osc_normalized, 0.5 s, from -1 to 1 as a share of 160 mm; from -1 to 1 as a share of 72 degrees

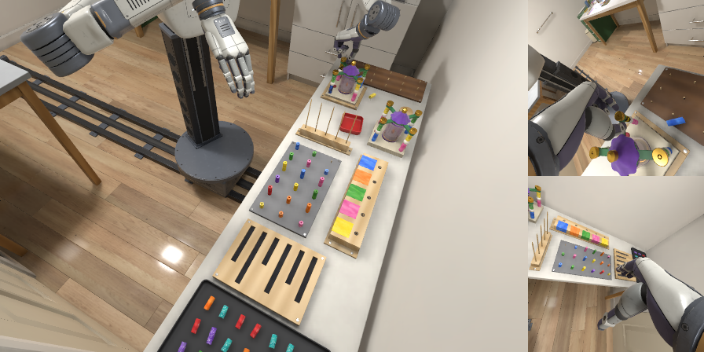R 504 -149 1088, 0 0 -100, 100 0 0, 96, tips 15 -12 123, 21 106 124, 4 106 125, -13 107 122, -28 104 102. L 429 384 917, 0 0 -100, 100 0 0, 15, tips 15 -25 125, 15 -68 126, 6 -43 74, -10 -40 66, -22 -39 59. Base. Camera 1014 -471 1517, -44 38 -81, 61 79 4

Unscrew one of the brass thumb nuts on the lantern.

[0.000, 0.000, 0.000, 0.000, 0.000, 0.000, -1.00, 0.000, 0.000, 0.000, 0.000, 0.000, 0.000, 0.000, 0.000, 0.000, 0.000, 0.000, 0.000, 0.000, 0.000, 0.000, 0.000, 0.000, 0.000, 0.000, 0.000, 0.000, 0.89, -0.001, -0.044, 0.000, 0.001, 0.037, 0.000, 0.000, 0.000, 0.000, 0.000, 0.000, 0.000, 0.000, 0.000, 0.000, 0.000, 0.000, 0.000]
